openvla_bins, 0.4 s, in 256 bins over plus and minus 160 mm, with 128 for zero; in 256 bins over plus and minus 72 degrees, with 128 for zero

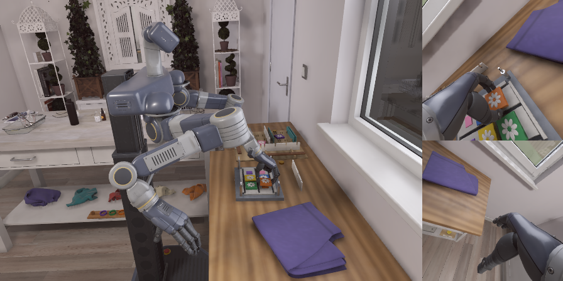R -94 276 776, 6 92 40, 96 6 -27, 96, tips 15 -12 123, 21 106 124, 4 106 125, -13 107 122, -28 104 102. L 248 180 1295, -3 92 40, -100 -5 4, 47, tips 15 -16 124, 24 -78 126, 7 -78 125, -10 -42 56, -22 -42 51. Base. Camera 755, -5 -92 -40

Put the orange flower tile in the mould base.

128 128 128 128 128 128 255 128 128 128 128 128 128 128 128 128 128 128 128 128 128 128 128 132 130 128 128 127 85 127 129 129 129 127 128 128 128 128 128 128 128 128 128 128 128 128 128
